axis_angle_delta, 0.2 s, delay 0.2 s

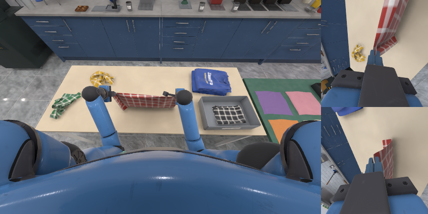R 503 -115 255, 58 -2 -81, -81 1 -58, 6. L 512 324 268, 58 -1 -82, -82 1 -58, 3. Base. Head 0 62. Camera 93 0 867, 47 0 -88, 0 -100 0

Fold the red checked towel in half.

right position: -7.8 0.1 -6.1; rotation: 0.03 1.00 0.00 9.5; gripper: 0.0
left position: -7.9 0.1 -6.1; rotation: 0.04 1.00 0.00 9.1; gripper: 0.5
base: 0.0 0.0 0.0
